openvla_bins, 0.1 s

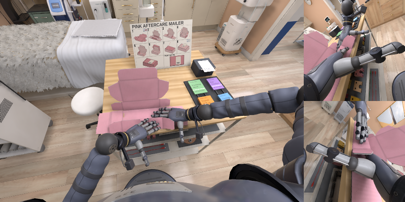R 108 125 699, -13 42 90, -98 -19 -5, 96, tips 123 5 34, 27 150 89, 5 160 93, -17 151 90, -39 123 84. L -40 199 603, 14 54 83, -74 61 -27, 96, tips 122 -1 31, 27 -144 97, 5 -153 101, -12 -148 92, -41 -129 77. Base. Head -8 54. Camera 1482, 0 -59 -81

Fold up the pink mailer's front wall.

128 128 128 128 128 128 255 128 128 128 128 128 128 128 128 128 128 127 129 128 128 128 128 128 128 128 128 128 255 128 128 128 128 128 128 128 128 128 128 128 128 130 130 131 128 128 128 128 128
